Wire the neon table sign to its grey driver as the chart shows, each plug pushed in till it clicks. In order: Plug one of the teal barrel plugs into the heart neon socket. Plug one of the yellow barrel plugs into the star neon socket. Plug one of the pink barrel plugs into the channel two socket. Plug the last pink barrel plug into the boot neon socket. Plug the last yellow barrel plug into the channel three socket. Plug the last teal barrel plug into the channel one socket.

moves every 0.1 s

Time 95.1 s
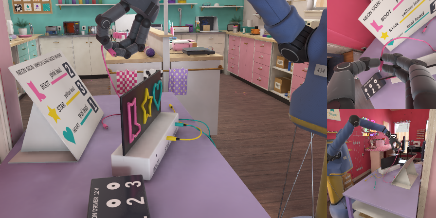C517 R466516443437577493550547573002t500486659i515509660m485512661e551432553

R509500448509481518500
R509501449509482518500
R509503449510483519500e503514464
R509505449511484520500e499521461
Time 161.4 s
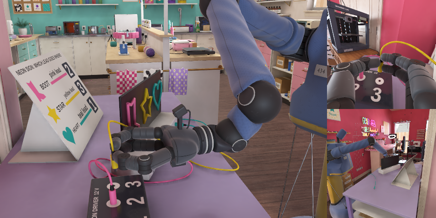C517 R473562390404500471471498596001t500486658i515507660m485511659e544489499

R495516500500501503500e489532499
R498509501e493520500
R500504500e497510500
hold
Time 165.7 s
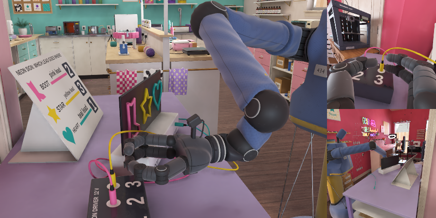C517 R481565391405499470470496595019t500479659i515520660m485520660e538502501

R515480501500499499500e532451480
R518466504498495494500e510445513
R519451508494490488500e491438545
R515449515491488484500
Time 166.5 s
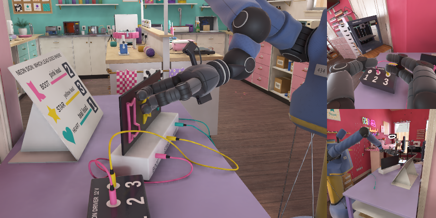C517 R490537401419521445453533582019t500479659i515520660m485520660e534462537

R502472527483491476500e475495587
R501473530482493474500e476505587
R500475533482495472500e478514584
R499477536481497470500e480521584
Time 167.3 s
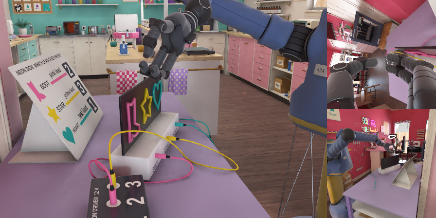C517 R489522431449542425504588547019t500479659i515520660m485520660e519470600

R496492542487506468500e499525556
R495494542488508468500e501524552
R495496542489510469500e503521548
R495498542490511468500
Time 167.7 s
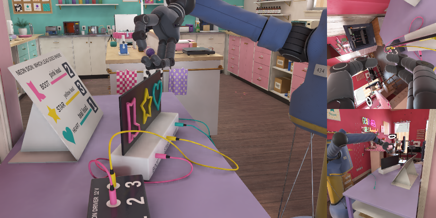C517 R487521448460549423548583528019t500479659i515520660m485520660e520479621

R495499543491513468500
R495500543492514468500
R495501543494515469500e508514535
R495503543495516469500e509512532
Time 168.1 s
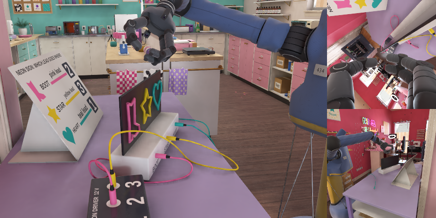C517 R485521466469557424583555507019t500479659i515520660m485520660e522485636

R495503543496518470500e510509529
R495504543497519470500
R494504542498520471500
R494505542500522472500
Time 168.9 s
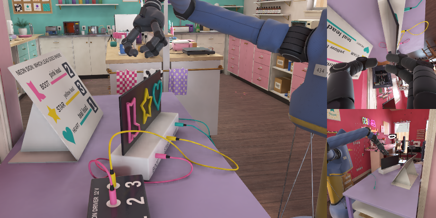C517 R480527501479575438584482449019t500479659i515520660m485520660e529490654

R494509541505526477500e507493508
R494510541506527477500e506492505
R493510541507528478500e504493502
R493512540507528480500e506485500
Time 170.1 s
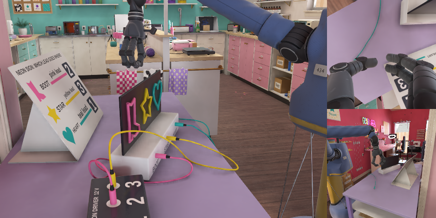C517 R471548553495599484459483410019t500479659i515520660m485520660e541465654

R493525540509531493500e500493493
R492527541509530494500e498499497
R492532542508527496500e495511503
R492538543507523497500e493520508
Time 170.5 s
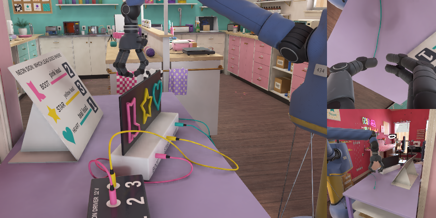C517 R467561571499600496425497433019t500479659i515520660m485520660e541465654

R492544540505517498500e494524512
R494548535504511499500e494527514
R496545525502505500500e495525512
R498538515e495526512
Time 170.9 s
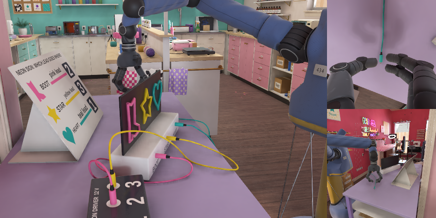C517 R464580584501600500417501445019t500479659i515520660m485520660e539474659

R501528507e494523508
R501518503
R501506500
R502501499500500501500
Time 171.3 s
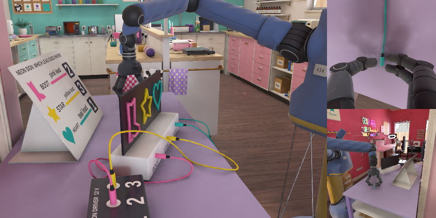C517 R464587585501600500417501444019t500479659i515520660m485520660e538480661

hold
R501498500
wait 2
R501498499
hold
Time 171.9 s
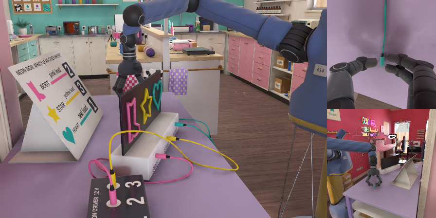C517 R464587585500600500417500444019t500479659i515520660m485520660e538481661

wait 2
R501499499
R501501499
R502503498
R502504498
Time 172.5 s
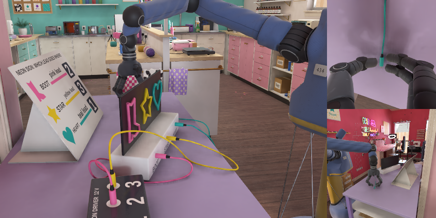C517 R464588585500600500417500444019t500479659i515520660m485520660e537481661

R502503498
R501503499500499500500
R501503499
R501504499
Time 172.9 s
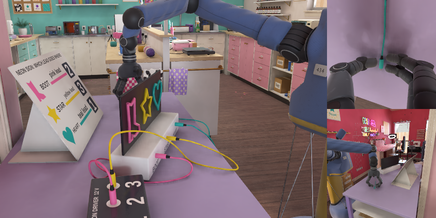C517 R464590584500600500417501444019t500479659i515520660m485520660e537482661

R502503499
R502503500
R501502500
R501502499
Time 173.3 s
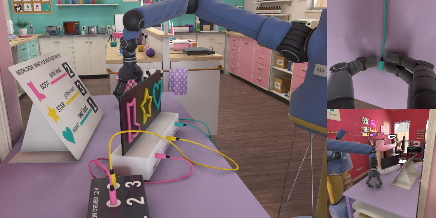C517 R464592584500600500417501444019t500479659i515520660m485520660e536483661

R501501499
R502501499
R502501500
R501498500
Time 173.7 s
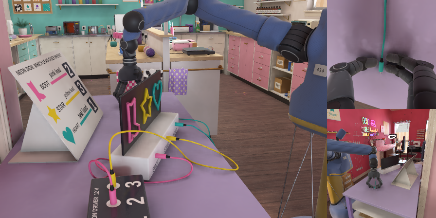C517 R464593584500600500417500444018t500479659i515520660m485520660e536483661

R501498500
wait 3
Rm500499500
Rt500502500i500499500
Rt500506500i500495500m500495500
Rm500495500
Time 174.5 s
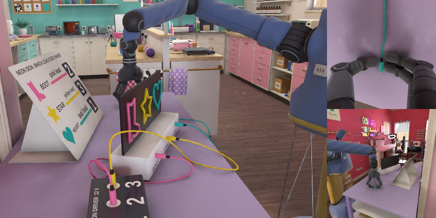C517 R464593584500600500417500444015t500481659i515519660m485518660e536483661

Rt500504500i500495500m500495500
Rt500503500i500495500m500495500
Rt500500499i500495500m500495500
R502500500t500498500i500495500m500500499
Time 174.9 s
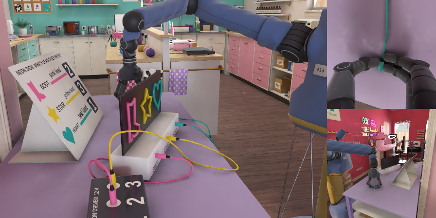C517 R464593584500600500417500444006t500485659i515513661m485513661e536483661

Rt500498499i500494499m500501499
R501499500t500500499i500499500m500499500
Rt500507496i500496497m500494497
R501499499t500513493i500492495m500489495
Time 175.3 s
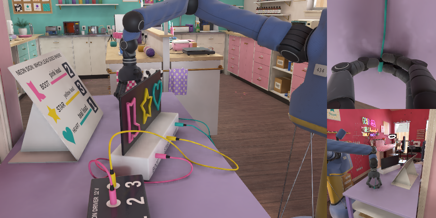C517 R464593584500600500417500444005t500484658i515510660m485513660e536483661

Rt500516491i500489493m500487493
R502499499m500487493
Rt500514492i500488494
Rt500513493i500489494m500488494
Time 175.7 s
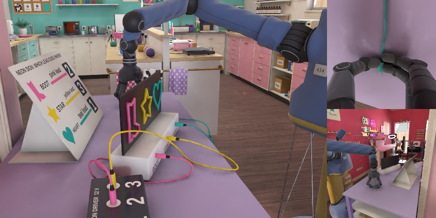C517 R464593584500600500417500444002t500486657i515510659m485512659e536483661

hold
Rt500514491i500488493m500487493
hold
hold
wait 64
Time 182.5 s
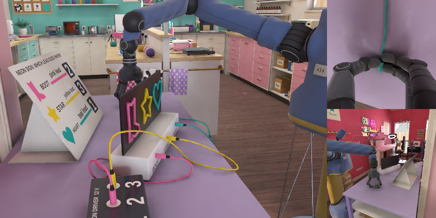C517 R464593584500600500417500444002t500486657i515510660m485512660e536483661

hold
hold
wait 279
R502491500
R502482499
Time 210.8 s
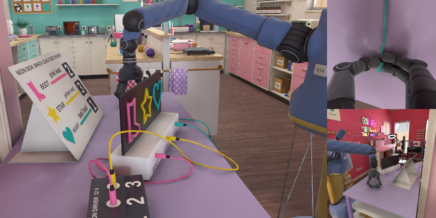C517 R464591584500600500417500444002t500486657i515510660m485512660e536483661

R506466497500499501500t500513493i500489494m500488494
R510454495500497501500t500510495i500491496m500490496e508482499
R517448491500488500500
R523448488501478499500t500512493i500490494m500488494
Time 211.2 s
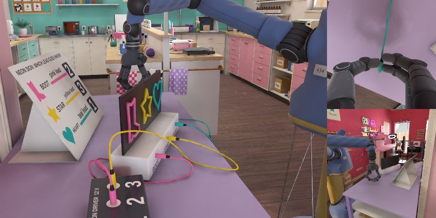C517 R469573582499600500424499435002t500486658i515510660m485512660e540477662

R527451485501471499500t500514492i500488493m500487493e511473496
R530456484501468499500t500515491i500487492m500486492e513468494
R533459482501466499500e515468494
R536462481500466499500e516471494
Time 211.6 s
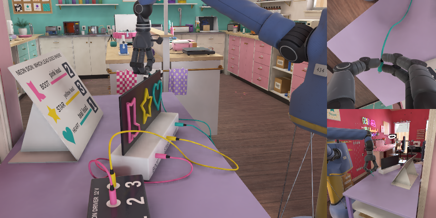C517 R481556575499600500461500408002t500486658i515509660m485511660e546464661

R538466480500466499500e515474495
R539469480500467499500e513477495
R538475480500473498500e510482495
R534481482500482498500e507488496
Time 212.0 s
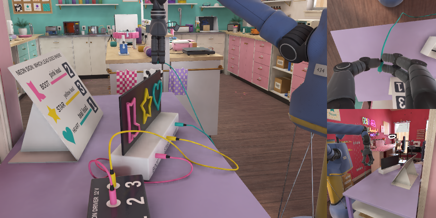C517 R497544568499600500502500400001t500486658i515509660m485511660e553454660

R524488487500491499500e504493498
R516493492500496499500
R509497496
R504498498t500513493i500489494m500488494
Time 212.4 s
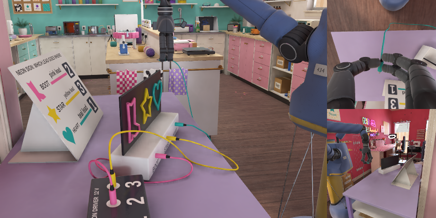C517 R502542565500600500507500400001t500486658i515509660m485511660e555451659

Rt500511494i500491495m500489495
hold
Rm500489494
hold
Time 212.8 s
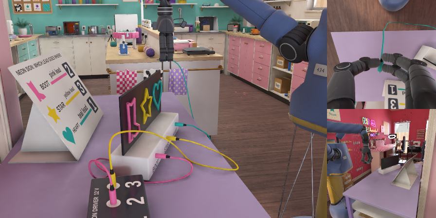C517 R502542565500600500507500400002t500486658i515509660m485511661e555451659

hold
R502498499
hold
hold
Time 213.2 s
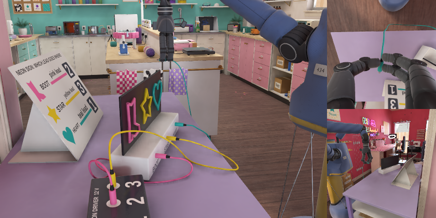C517 R502542565500600500507500400002t500486658i515509660m485511661e555451659

hold
hold
hold
hold
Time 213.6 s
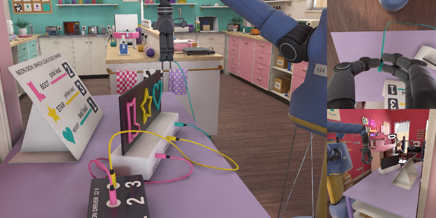C517 R502542565500600500507500400002t500486658i515509660m485511661e555451659

B499504503
B495515513
B490530526
B486542537
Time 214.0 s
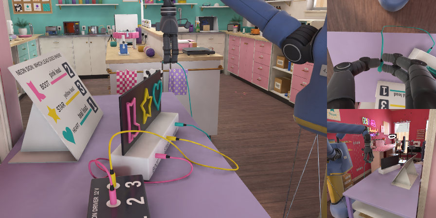C517 R506543554501600499511499401002t500486658i515509660m485511661e555451649

R504497496 B483549542
B484549542
B487540535
R498501504500500500500 B491527523
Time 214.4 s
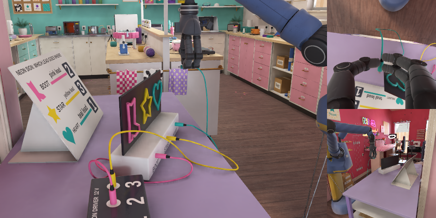C517 R521542518500600501522501403002t500486658i515509660m485511661e558451620

Rt500512493i500490494 B496512511
hold
hold
hold
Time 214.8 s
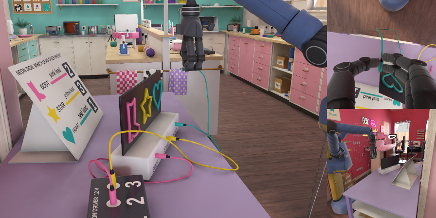C517 R523543514500600500524500403002t500486658i515509660m485511661e559451615

hold
hold
hold
hold
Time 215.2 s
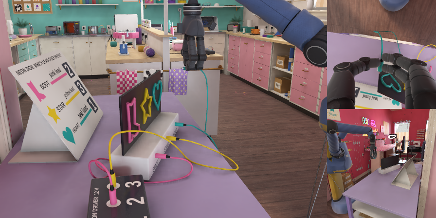C517 R523542513500600501524501403002t500486658i515509660m485511661e559451615

hold
R502498499
hold
hold
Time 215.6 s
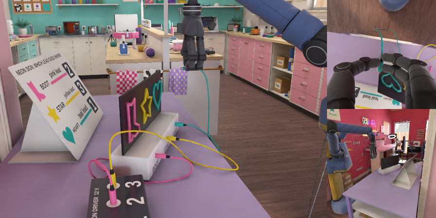C517 R523542513500600501524501403002t500486658i515509660m485511661e559451615

hold
hold
hold
hold
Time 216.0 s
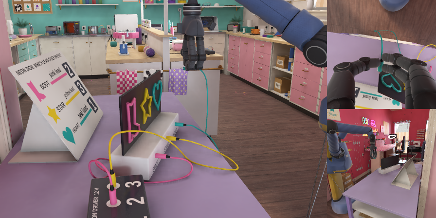C517 R523542513500600501524501403002t500486658i515509660m485511661e559451615

hold
hold
hold
hold
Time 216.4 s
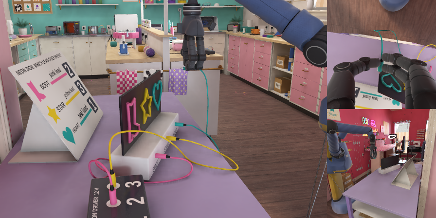C517 R523542513500600501524501403002t500486658i515509660m485511661e559451615

hold
hold
hold
R501498493
R500497483500498500500
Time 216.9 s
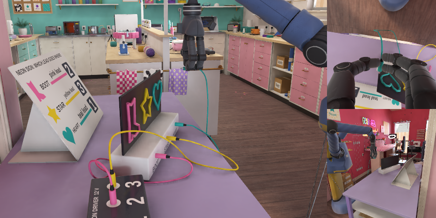C517 R523542512500600501524501403002t500486658i515509660m485511661e559451614

R498496469500492500500
R497495459500485500500e493486462
R497495453500477500500e494484456
R497495451500471500500t500513492i500489494m500488493e494486454
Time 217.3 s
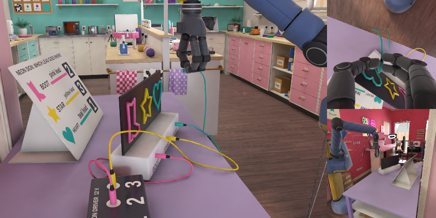C517 R522540495500600501548501412002t500486658i515509660m485511661e557444599

R496495449499468500500t500515491i500488493m500486492e495488453
R495495450499468500500t500516490i500487492m500485491e496489453
R495495450499468500500e498490452
R495496450499468500500i500486492e499492452
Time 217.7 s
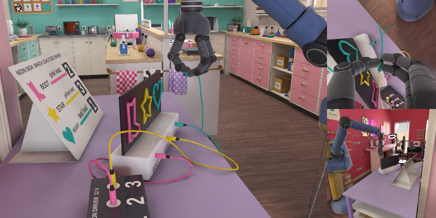C517 R519539474500600501582501442001t500486658i515509660m485511661e556438578

R495497450499468500500e500493451
R495496450499468500500e502494451
R495496450499468500500e503495450
R495497450499468500500e505496449
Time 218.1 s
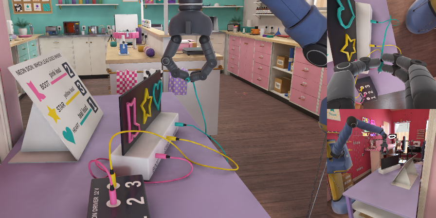C517 R517538453500600502599500486001t500486658i515509660m485511661e558435556

R494497451499468500500e507497449
R494498452499469501500e506501450
R495498452499469504500e501508456
R495499452499469507500e502508460
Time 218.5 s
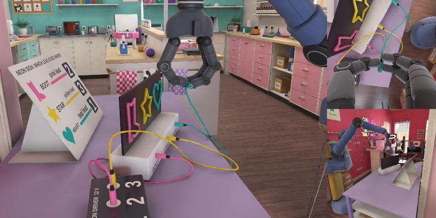C517 R514538432497600501595502531001t500486659i515509660m485511661e561434535

R496499454499470513500e503506468
R496499457499471518500e505503476
R497499460500473523500e503504480
R497499462502474525500e505503479
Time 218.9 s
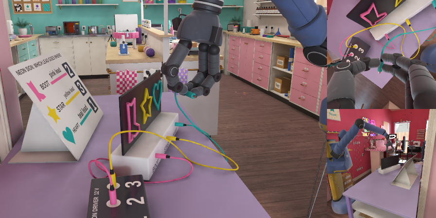C517 R511538417477597497576520562001t500486659i515509660m485511661e564435523

R496500462504475526500e505505475
R496501463506476526500e507506470
R494502463509477527500
R493502463511479527500
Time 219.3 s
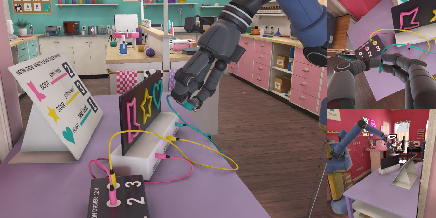C517 R507539399443582492535534588001t500486659i515509660m485511661e569436511

R492503464514480527500e516511453
R491504464516481527500e515517450
R487505466518484526500e514524447
R485506467519487527500e516530443
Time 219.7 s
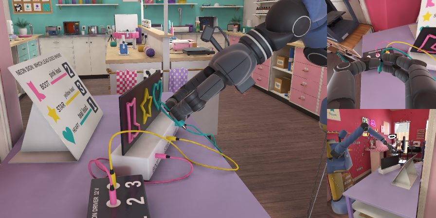C517 R502540384419559491501517599001t500486659i515509660m485511661e577441491

R482508466519490529500
R478510466517494530500e521547434
R475512468512498529500e513561437
R472517473506502528500
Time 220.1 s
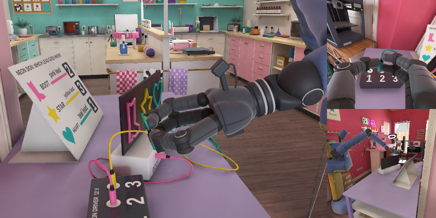C517 R491544371404526495493494600001t500486659i515509660m485511661e584459466

R472521476502503525500e509576446
R475526478500502520500e499579459
R476530482499502515500e489580473
R479533488499501510500e482572486
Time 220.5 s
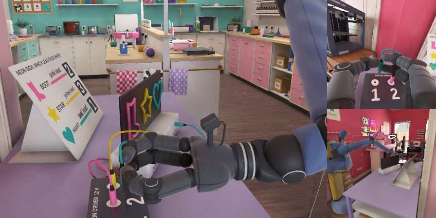C517 R480555361400502499499492600001t500486659i515509660m485511661e585488450

R483532494e480558496
R489524499e483539502
R495516501e488526503
R499506501t500515491i500488493m500486493
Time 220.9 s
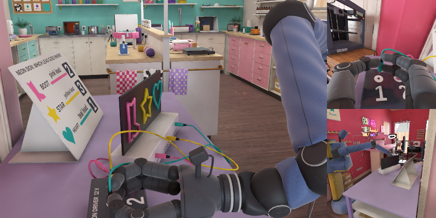C517 R476565360400500499499492600001t500486659i515509660m485511661e579504449

Rt500512493i500490494m500489494
R500498501
hold
hold
hold
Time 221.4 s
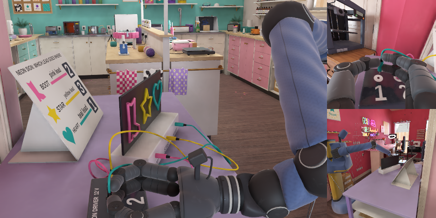C517 R476565360400499499499492600001t500486659i515509660m485511661e578505449

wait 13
R502499500
R502501500501500500500e496510501
R503502500e494513501
R502503501501500501500t500513492m500488493e494514502
